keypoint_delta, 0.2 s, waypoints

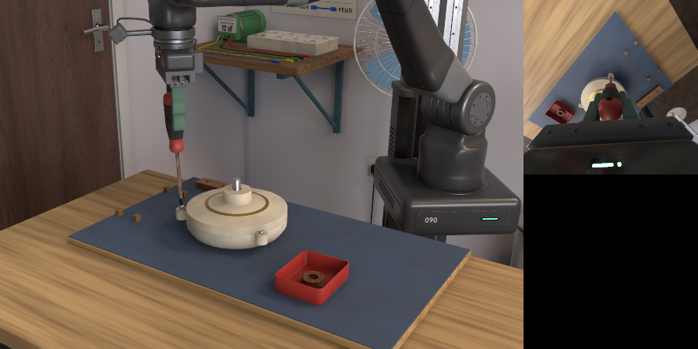R -139 311 1063, 0 100 0, -28 0 96, 31. Camera 529, 0 36 93, 100 -1 0

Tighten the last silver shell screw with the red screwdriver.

R500503500496500509505500491
